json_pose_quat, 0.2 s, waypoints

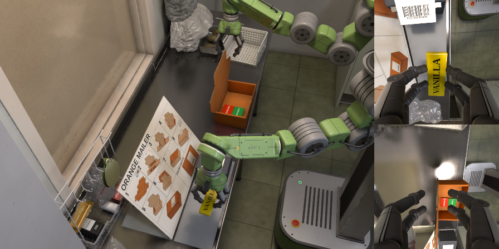R 594 -204 1020, 0 10 -99, -100 2 0, 45, tips 18 -30 147, 18 31 146, -18 31 147, -18 -30 146. L 504 473 933, 2 8 -100, -100 10 -2, 33, tips 18 24 146, 18 -25 146, -18 -24 146, -18 24 146. Base. Camera 350 1057 1998, 23 -62 -75, -96 -29 -5
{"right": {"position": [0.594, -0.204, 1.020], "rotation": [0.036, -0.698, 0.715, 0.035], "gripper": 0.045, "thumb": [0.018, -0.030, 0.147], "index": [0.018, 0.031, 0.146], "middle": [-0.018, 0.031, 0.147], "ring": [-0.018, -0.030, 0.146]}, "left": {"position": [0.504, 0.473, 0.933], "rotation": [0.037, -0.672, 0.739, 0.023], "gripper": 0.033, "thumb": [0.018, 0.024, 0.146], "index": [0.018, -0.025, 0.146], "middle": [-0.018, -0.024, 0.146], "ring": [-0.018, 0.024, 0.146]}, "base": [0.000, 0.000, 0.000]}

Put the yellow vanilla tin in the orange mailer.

{"right": {"position": [0.594, -0.205, 1.020], "rotation": [0.037, -0.698, 0.715, 0.036], "gripper": 0.044}, "left": {"position": [0.507, 0.371, 0.940], "rotation": [0.035, -0.570, 0.821, 0.008], "gripper": 0.019, "thumb": [0.018, 0.008, 0.141], "index": [0.018, -0.001, 0.138], "middle": [-0.018, -0.001, 0.138], "ring": [-0.018, 0.001, 0.138]}, "base": [0.000, 0.000, 0.001]}
